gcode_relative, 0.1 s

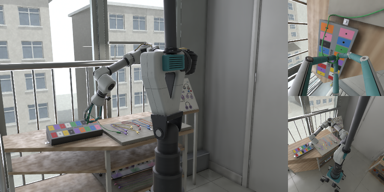R 591 24 119, 56 11 -82, -74 51 -44, 6, tips 0 -6 198, 14 8 199, -5 3 199. Base. Camera -627 870 533, 65 -74 -18, -75 -66 -1

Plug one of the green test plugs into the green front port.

G91 G1 X0.5 Y0.0 Z-0.1 A0.0 B0.0 C0.0 S0.0
